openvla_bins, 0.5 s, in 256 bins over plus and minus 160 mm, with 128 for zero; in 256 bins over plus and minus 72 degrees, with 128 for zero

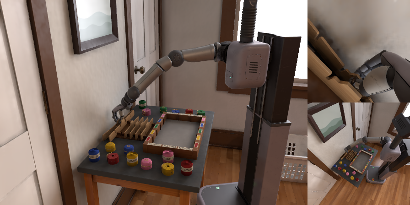R -202 109 1503, 2 93 36, -96 -8 26, 0, tips 13 34 103, 14 46 103, 4 46 105, -11 46 102. Base. Camera 679, -2 -93 -36

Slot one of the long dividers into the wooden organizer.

128 99 116 128 128 128 0 128 128 128 128 128 128 128 128 128 128 128 128 128 128 128
